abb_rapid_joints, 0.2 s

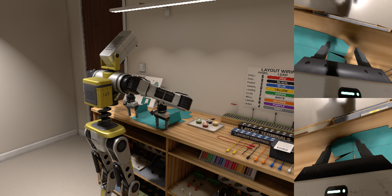R joints 58 58 -86 125 59 -75 71, 335 -190 17, 9 7 -99, 2 100 7, 76. L joints 73 42 -101 122 62 -74 84, 340 117 29, 9 -7 -99, 2 100 -7, 76. Torso joints 470. Base. Camera -851 -1157 647, 70 66 -26, 68 -73 -1
T_ROB_R: MoveAbsJ [57.6,57.6,-86.4,124.9,58.8,-75.0,70.8], vmax, fine, tool0;
T_ROB_R: g_MoveTo 76.4;
T_ROB_L: MoveAbsJ [72.7,42.5,-100.6,122.3,62.4,-74.0,83.5], vmax, fine, tool0;
T_ROB_L: g_MoveTo 76.2;
Set_torso [469.8];
Set_base [0.0,0.0,0.0];

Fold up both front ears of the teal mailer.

T_ROB_R: MoveAbsJ [58.2,55.5,-86.1,125.3,58.8,-76.8,72.8], vmax, fine, tool0;
T_ROB_R: g_MoveTo 76.3;
T_ROB_L: MoveAbsJ [71.6,39.4,-101.5,120.4,60.7,-73.3,85.5], vmax, fine, tool0;
T_ROB_L: g_MoveTo 76.1;
